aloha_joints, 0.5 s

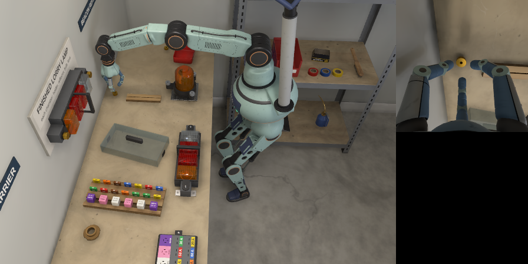R joints 16 66 34 2 72 -154, 658 -193 62, 0 -1 -100, -74 67 -1, 38, tips 0 -27 147, 23 13 147, -23 14 147. Torso joints 271. Base. Camera 539 1276 1323, -14 -64 -76, -98 22 0
[0.274, 1.157, 0.586, 0.032, 1.260, -2.690, 0.27, 0.000, -0.027, 0.147, 0.023, 0.013, 0.147, -0.023, 0.014, 0.147, 0.271, 0.000, 0.000, 0.000]

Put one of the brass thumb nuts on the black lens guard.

[0.267, 1.237, 0.527, 0.031, 1.238, -2.683, 0.27, 0.000, -0.028, 0.147, 0.024, 0.014, 0.146, -0.023, 0.015, 0.147, 0.271, 0.000, 0.000, 0.000]
